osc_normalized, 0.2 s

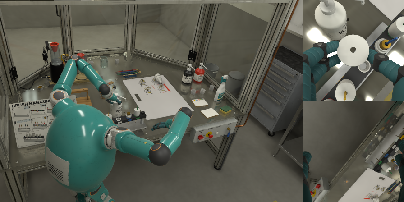R 243 -380 344, 4 41 -91, -20 90 39, 126, tips 0 -75 146, 12 74 147, -12 74 147. L 404 120 237, 59 9 -80, 18 -98 2, 36, tips 0 27 144, 12 -27 146, -12 -26 146. Base. Camera -732 -820 1334, 71 40 -58, 56 -82 11

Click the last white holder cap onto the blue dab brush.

[0.000, 0.000, 0.000, 0.000, 0.000, 0.000, -1.00, 0.000, 0.000, 0.000, 0.000, 0.000, 0.000, 0.000, 0.000, 0.000, -0.025, -0.167, 0.056, 0.039, -0.066, -0.015, 0.66, 0.000, 0.000, 0.000, 0.000, 0.000, 0.000, 0.000, 0.000, 0.000, 0.000, 0.000, 0.000]
